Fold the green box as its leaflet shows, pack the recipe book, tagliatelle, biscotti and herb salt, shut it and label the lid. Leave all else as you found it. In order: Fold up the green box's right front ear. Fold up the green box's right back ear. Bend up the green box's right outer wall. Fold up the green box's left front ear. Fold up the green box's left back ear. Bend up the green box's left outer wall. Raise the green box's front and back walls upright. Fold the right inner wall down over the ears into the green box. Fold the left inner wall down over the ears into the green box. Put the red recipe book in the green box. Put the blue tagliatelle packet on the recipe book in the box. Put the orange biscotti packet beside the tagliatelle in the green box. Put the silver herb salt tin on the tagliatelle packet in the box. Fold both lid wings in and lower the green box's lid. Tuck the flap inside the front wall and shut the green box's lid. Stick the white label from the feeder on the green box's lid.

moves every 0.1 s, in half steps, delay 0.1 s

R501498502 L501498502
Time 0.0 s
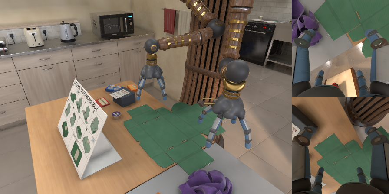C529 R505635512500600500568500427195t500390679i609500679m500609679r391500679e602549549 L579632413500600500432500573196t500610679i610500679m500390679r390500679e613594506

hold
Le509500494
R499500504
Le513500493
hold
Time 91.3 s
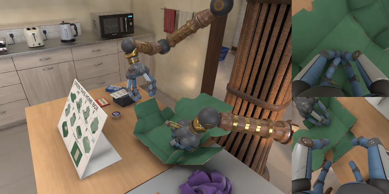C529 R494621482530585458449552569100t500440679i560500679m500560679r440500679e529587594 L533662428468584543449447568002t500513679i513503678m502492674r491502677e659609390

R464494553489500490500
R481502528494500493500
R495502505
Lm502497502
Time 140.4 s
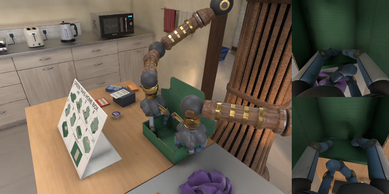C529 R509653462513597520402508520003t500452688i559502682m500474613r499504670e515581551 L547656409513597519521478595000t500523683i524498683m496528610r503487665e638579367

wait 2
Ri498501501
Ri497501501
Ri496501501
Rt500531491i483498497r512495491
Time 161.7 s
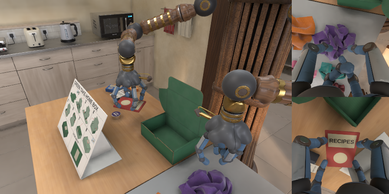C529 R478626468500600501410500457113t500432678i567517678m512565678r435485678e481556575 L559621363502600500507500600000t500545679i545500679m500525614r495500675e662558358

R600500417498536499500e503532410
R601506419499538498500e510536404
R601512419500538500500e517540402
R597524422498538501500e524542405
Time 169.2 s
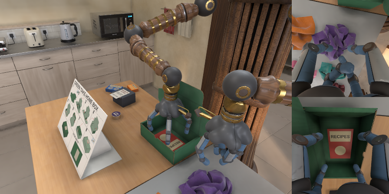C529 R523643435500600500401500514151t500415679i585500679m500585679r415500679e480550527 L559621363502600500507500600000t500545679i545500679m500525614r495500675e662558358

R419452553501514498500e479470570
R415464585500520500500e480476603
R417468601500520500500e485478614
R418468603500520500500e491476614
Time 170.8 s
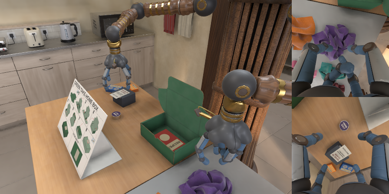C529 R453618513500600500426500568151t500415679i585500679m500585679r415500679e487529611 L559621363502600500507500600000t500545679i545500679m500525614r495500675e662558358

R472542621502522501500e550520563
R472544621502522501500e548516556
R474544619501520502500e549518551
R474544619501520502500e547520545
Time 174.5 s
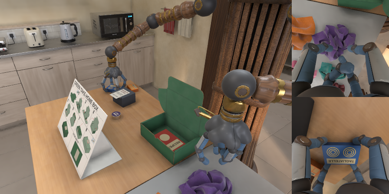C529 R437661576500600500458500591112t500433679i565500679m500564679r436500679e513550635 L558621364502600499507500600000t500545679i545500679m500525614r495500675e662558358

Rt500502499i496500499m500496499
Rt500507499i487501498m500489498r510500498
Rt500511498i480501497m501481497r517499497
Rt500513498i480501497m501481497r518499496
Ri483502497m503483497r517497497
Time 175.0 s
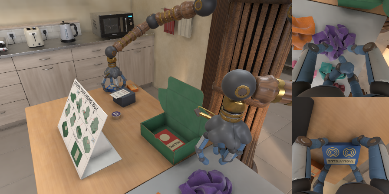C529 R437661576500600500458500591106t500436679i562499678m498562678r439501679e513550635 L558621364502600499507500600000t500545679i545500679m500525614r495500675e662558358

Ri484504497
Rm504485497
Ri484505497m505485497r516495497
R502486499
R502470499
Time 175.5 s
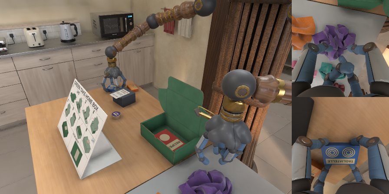C529 R437661576500600500458500591103t500437679i561498678m498560678r440502679e513550635 L558621364502600499507500600000t500545679i545500679m500525614r495500675e662558358

R502442499e498470509
R505414497i484506497r516494497e497454513
R510404477500496500500e492448510
R521414440500490500500e481454497
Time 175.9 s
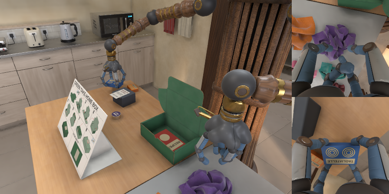C529 R437647575500600500458499591104t500437679i561498678m498560678r440502679e513543638 L558621364502600499507500600000t500545679i545500679m500525614r495500675e662558358

R530432409499484498500i484507497m506485497r516493496e465468478
R535448389499480498500e455482464
R538460380500478500500e448490454
R540462380500478500500i484508497m507485497r516492497e445486448
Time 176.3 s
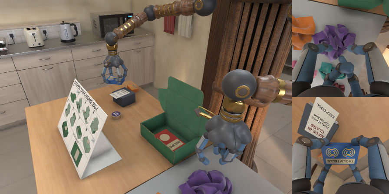C529 R444633554500600500446500584104t500437679i561498678m498560678r440501678e508535635 L559621363502600500507500600000t500545679i545500679m500525614r495500675e662558358

R540462380499478498500e443490441
R540462380499478498500e444494436
R540462380498478501500e441490427
R540460380498478501500m508485496r516491496e442488420
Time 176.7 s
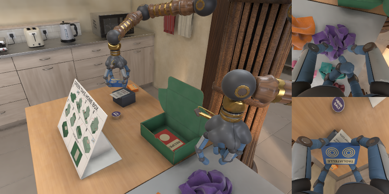C529 R452625528500600501433499574104t500437679i561498679m498560678r440501679e496533623 L558621364502600499507500600000t500545679i545500679m500525614r495500675e662558358

R540462380499478498500e444496415
R540464380499478498500e447498409
R550474383498478501500i484509496m509485497r516491496e452498405
R558484385498478501500e457502400
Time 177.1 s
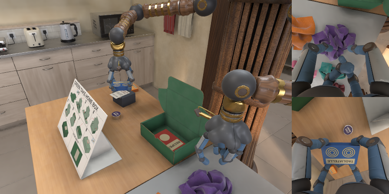C529 R463617498500600500420500560103t500437679i561498678m498560678r440501678e482530599 L558621363502600499507500600000t500545679i545500679m500525614r495500675e662558358

R571502392500476500500e463512398
R581518400500476500500i484510496m510485497r516490496e470520402
R587530407498478501500e478528402
R588534410498478501500e484534403
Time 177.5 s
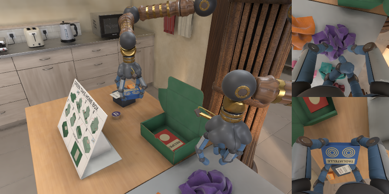C529 R478620477500600501411499546104t500437679i561498678m498560678r440501678e476532583 L559621363502600500507500600000t500545679i545500679m500525614r495500675e662558358

R589536414498478499500e490534399
R589538414498478499500e495534396
R589538414498478501500e501534388
R588536412498478501500e507532386
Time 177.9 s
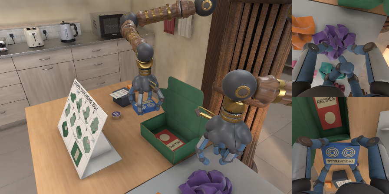C529 R498629458500600501405500530104t500437679i561499678m498560678r440501678e474539561 L559621363502600500507500600000t500545679i545500679m500525614r495500675e662558358

R583532422498480499500e512530397
R568526436498484501500i484511496m511485496r515489496e515526415
R545518459498490501500e513518441
R519506485
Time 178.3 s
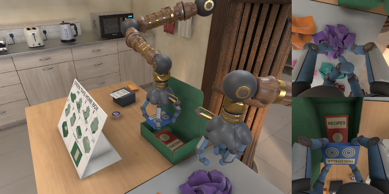C529 R516636441499600501401499516104t500437679i561499678m498560678r440501678e477545535 L559621363502600500507500600000t500545679i545500679m500525614r495500675e662558358

R502498501498498499500
hold
hold
R510518508 L501498502
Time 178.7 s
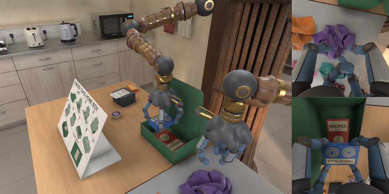C529 R516636441500600500401500516104t500437679i561499678m498560678r440501678e477546536 L559621363502600500507500600000t500545679i545500679m500525614r495500675e662558358

R518540514
R513554511
R503560505e511530495
R501560504e511528493
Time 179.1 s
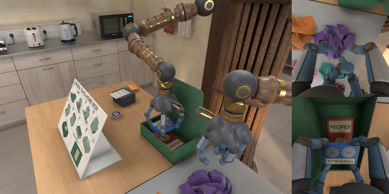C529 R518646442500600500401500516104t500437679i561499678m498560678r440501678e479551536 L559621363501600500507500600000t500545679i545500679m500525614r495500675e662558358

R501556504e511528493
R501542502
R501526502
R501510502
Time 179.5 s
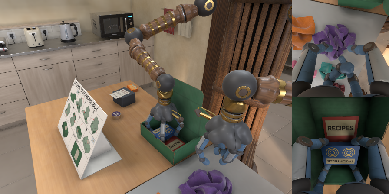C529 R518657442500600500401500516104t500437679i561499678m498560678r440501678e481557535 L559621363502600500507500600000t500545679i545500679m500525614r495500675e662558358

R501502504
hold
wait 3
R499498502
R499500502
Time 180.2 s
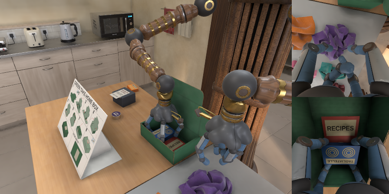C529 R518658442500600500401500516104t500437679i561499678m498560678r440501678e481558535 L559621363502600500507500600000t500545679i545500679m500525614r495500675e662558358

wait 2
Rt500508499i488508498m509489498r512492498
Rt500503500i496503500m503496500r504497500
Rt500499500i501500500m500501500r499500500
Rt500499500i501500500m500501500r499500500
Rt500498500i502501500m501502500r498499500
Rt500498500i502501500m501502500r498499500
Rt500494500i507502500m502507500r493498500
Rt500492500i509502500m503510500r490498500
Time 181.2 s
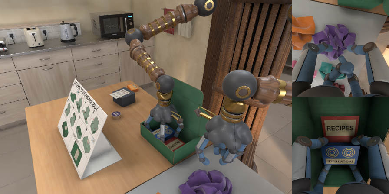C529 R518658442500600500401500516109t500434679i563498679m497562678r437502679e481558535 L559621363502600500507500600000t500545679i545500679m500525614r495500675e662558358

Ri508502500r492498500
Rt500499500i503501500m501504500r496499500
Rt500502500r499500500
Rr501500500
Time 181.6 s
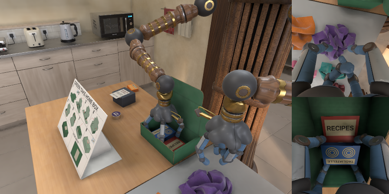C529 R518659442500600500401500516124t500428679i571500679m500571678r429500679e481558535 L559621363502600500507500600000t500545679i545500679m500525614r495500675e662558358

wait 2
R501472504
R499444502e490472501
R498420501e485456498
R492406502e484450500
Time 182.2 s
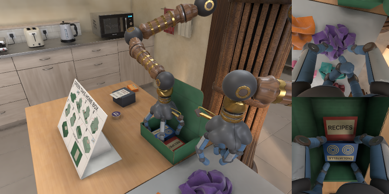C529 R518653442500600500401500516123t500429679i571500679m500571678r429500679e480555536 L559621363502600500507500600000t500545679i545500679m500525614r495500675e662558358

R464410503500494500500e483448513
R435424513502486499500e482448527
R418434542502478499500e481448555
R415438568500472500500e482446581
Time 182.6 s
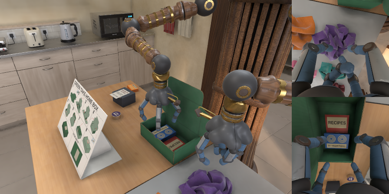C529 R510634443500600500401500510123t500429679i571500679m500571678r429500679e476543540 L559621363501600500507500600000t500545679i545500679m500525614r495500675e662558358

R416438580500468500500e487444590
R419440586500468500500e494446593
R429454598502466499500e501454599
R440472609502464499500e510464607
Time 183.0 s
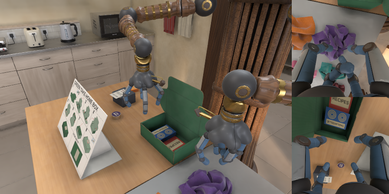C529 R491620459500600499401500487123t500429679i571500679m500571678r429500679e473530561 L559621363502600500507500600000t500545679i545500679m500525614r495500675e662558358

R457496617502466499500e519480609
R473514625502468499500e527490611
R484524628500468500500e536492611
R488528627501468502500
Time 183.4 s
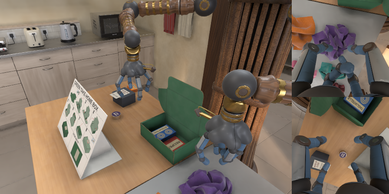C529 R480618485500600500408500461123t500429679i571500679m500571678r429500679e477525587 L559621363501600500507500600000t500545679i545500679m500525614r495500675e662558358

R490530627502468501500
R492530624502470499500e550488594
R492530624502470499500e555484591
R490530627502468499500e560484585
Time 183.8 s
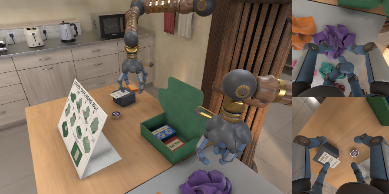C529 R477625513500600499421499439123t500429679i571500679m500571678r429500679e488522612 L559621364502600500507500600000t500545679i545500679m500525614r495500675e662558358

R490530627502468499500e563480582
R492530626500468500500e565480574
R492528624501468502500
R490530625502470501500
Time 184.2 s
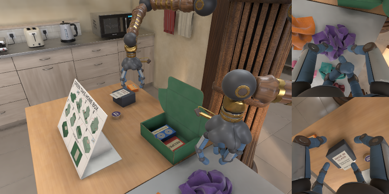C529 R474632541500600499438500421123t500429679i571500679m500571678r429500679e503518632 L559621364502600500507500600000t500545679i545500679m500525614r495500675e662558358

R490530625502470499500
R491528622500470500500e557480543
R495524605501474502500
R496516580502480501500
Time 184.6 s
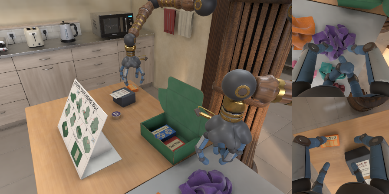C529 R471639569500600499459499409123t500429679i571500679m500571678r429500679e518514646 L558621364502600500507500600000t500545679i545500679m500525614r495500675e662558358

R497506542502488499500
R501502512
hold
hold
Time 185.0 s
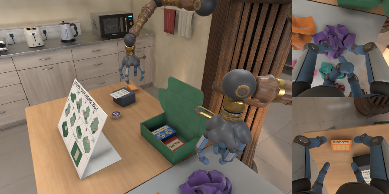C529 R470642580500600499468500405123t500429679i571500679m500571678r429500679e523513649 L559621364502600499507500600000t500545679i545500679m500525614r495500675e661558358

hold
hold
R504496499
hold
R503496497
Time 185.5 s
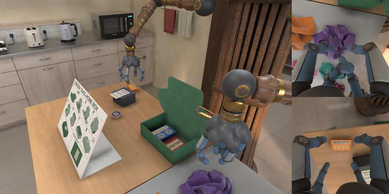C529 R470642580500600500468500405123t500429679i571500679m500571678r429500679e523513649 L558621364502600499507500600000t500545679i545500679m500525614r495500675e661558358

hold
hold
hold
R506526500t500505500i495500500m500495500r505500500
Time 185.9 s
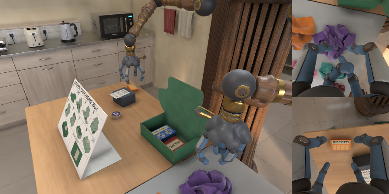C529 R470642580500600500468500405123t500429679i571500679m500571678r429500679e522513649 L558621364502600499507500600000t500545679i545500679m500525614r495500675e661558358

R508556498
R506568498t500505500i495500500m500495500r505500500
R504566499t500505500i495500500m500495500r505500500e487550489
R502552499t500505500i495500500m500495500r505500500e489538490
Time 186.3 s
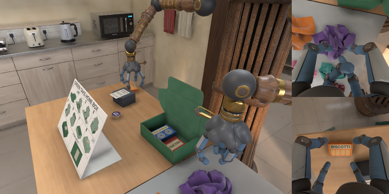C529 R471654580501600500468500405113t500434679i566500679m500567678r434500679e521521648 L558621364502600499507500600000t500545679i545500679m500525614r495500675e661558358

R504536499t500505500i495500500m500495500r505500500e492528492
R504516499t500505500i495500500m500495500r505500500
Rt500505500i495500500m500495500r505500500
Rt500505500i495500500m500495500r505500500
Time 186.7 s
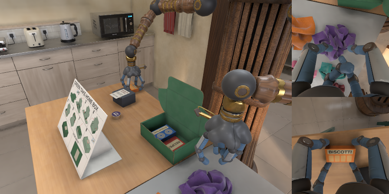C529 R471661579500600500468500405101t500440679i561500679m500561679r440500679e520527647 L558621364502600499507500600000t500545679i545500679m500525614r495500675e661558358

Rt500505500i495500500m500495500r505500500
Rt500505500i495500500m500495500r505500500
Rt500505500i495500500m500495500r505500500
Rt500505500i495500500m500496500r505500500
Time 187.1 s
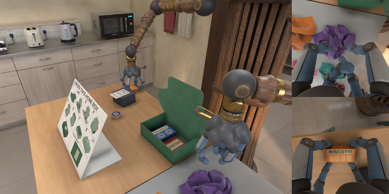C529 R471661579500600500468500405089t500446679i555500679m500555679r445500679e520527647 L558621364502600499507500600000t500545679i545500679m500525614r495500675e661558358

Rt500505500i495500500m500496500r505500500
Rt500505500i495500500m500496500r505500500
Rt500499500i495500500m500496500r499500500
Rt500501500i499500500m500499500r501500500
Rt500506498i493500498m500493498r509499498
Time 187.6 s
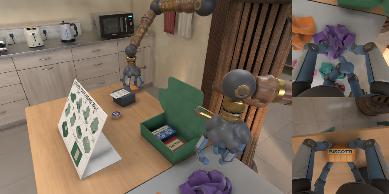C529 R471661579500600500468500405082t500450679i550500679m499551679r448501679e520527647 L558621364502600499507500600000t500545679i545500679m500525614r495500675e661558358

Rt500512496i487501495m501487496r517499495
Rt500514495i482501494m501482494r520499493
Rr518498494
Rm501485496
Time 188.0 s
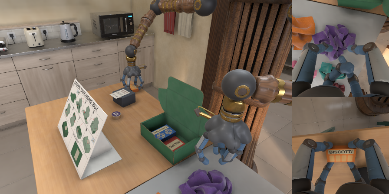C529 R471661579500600500468500405076t500453678i547499678m499548678r451502678e520527647 L558621364502600499507500600000t500545679i545500679m500525614r495500675e661558358

Rt500511497r517496495
Ri485503496m502486496
R502496499
R502480499
R502458499
R504430499r517495495
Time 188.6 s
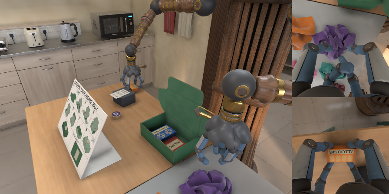C529 R471658579500600500468500405075t500453678i547499678m499548678r451502678e520526647 L558621364502600499507500600000t500545679i545500679m500525614r495500675e661558358

R504408491e502436506
R507410457500508500500e485446491 Le496498499
R509426419500518500500e462470473
R511448392500524500500i485504495m503486496r517494495e444500459
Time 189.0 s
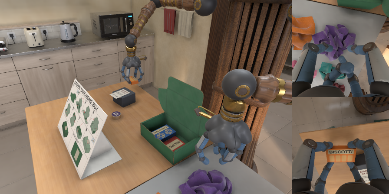C529 R472640573500600500464500407075t500453678i547499678m498548678r451502678e521514648 L559621364502600499507500600000t500545679i545500679m500525614r495500675e661558358

R511462377500528500500e430512446
R512470373499530498500
R514470374499528498500
R516468374498528501500
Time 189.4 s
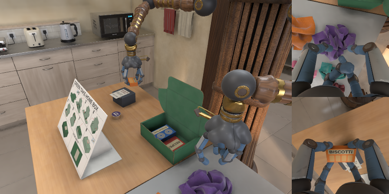C529 R474632546500600501444501417075t500453678i546499678m498548678r451501678e507515637 L558621363502600499507500600000t500545679i545500679m500525614r495500675e661558358

R514468372498528501500i485505495m504486496r517493494e425522412
R514470372500528500500e425520406
R512470375500528500500e430516399
R512470375498528501500e437514397
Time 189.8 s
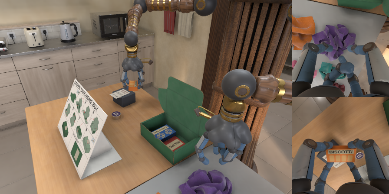C529 R477626518500600501428501431075t500453678i546499678m498548678r451501678e491520618 L558621364502600499507500600000t500545679i545500679m500525614r495500675e662557358

R514468374498530501500e444518391
R514468374498530501500e449514387
R514472374498528501500m505486496r517492495e456512379
R520474375498528501500e464514379
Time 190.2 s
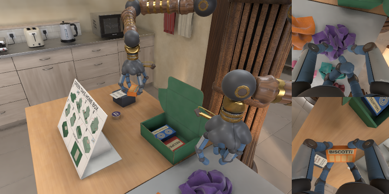C529 R480619489500600500414500449075t500453678i546499678m498548678r451501678e479523594 L559621364502600499507500600000t500545679i545500679m500525614r495500675e662558358

R529482376498530501500e471514377
R548500384500530500500e480524377
R562514392499530502500e489532381
R578530403499530502500e497540389
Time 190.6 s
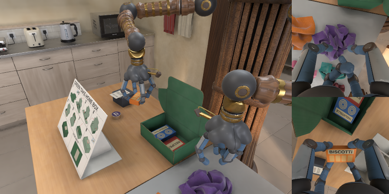C529 R489617462501600501404501471075t500453678i546499678m498548678r451501678e473526566 L559621363502600500507500600000t500545679i545500679m500525614r495500675e662558358

R587538413498528501500e505544395
R590542418498528501500e513546393
R590542418498528501500i485506495m506486496r517491494e520548395
R588544419498528501500e527550398
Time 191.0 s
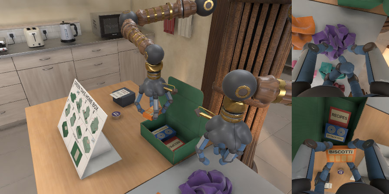C529 R511627440500600501400500496075t500453678i546499678m498548678r451501678e475537536 L559621363502600500507500600000t500545679i545500679m500525614r495500675e662558358

R587542421498528501500e533550400
R575536432498524501500e533540415
R557526450496518501500e527526437
R531512475e516516467
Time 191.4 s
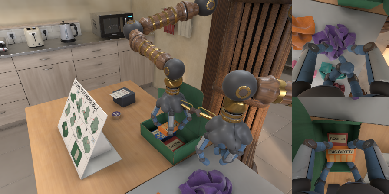C529 R526635426500600501401500513075t500453678i546499678m498548678r451501678e481545519 L559621363502600500507500600000t500545679i545500679m500525614r495500675e662558358

R507502496498502499500
hold
hold
hold
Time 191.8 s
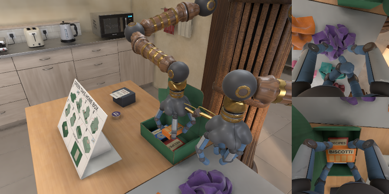C529 R528636424500600500401500516075t500453678i546499678m498548678r451501678e483547516 L559621363502600500507500600000t500545679i545500679m500525614r495500675e662558358

hold
Rt499511496m507486496r517490494
R499498504
hold
